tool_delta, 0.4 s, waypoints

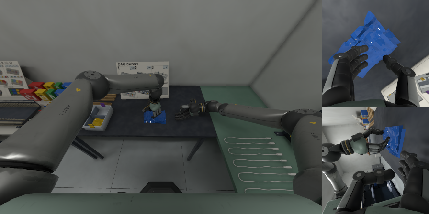R 102 556 449, -98 21 1, 21 98 -1, 21, tips 0 27 111, 23 66 147, 0 66 147, -23 65 147. L -61 630 494, -13 98 14, -65 -19 74, 35, tips 0 27 145, 23 -25 147, 0 -26 146, -23 -25 146. Base. Head 0 49. Camera 1430, 0 76 66, 100 0 0

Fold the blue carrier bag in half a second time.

R500500500500500500499t500500500i500500500m500500500r500500500 L500496516500500500501t500499500i500500500m500500500r500500500
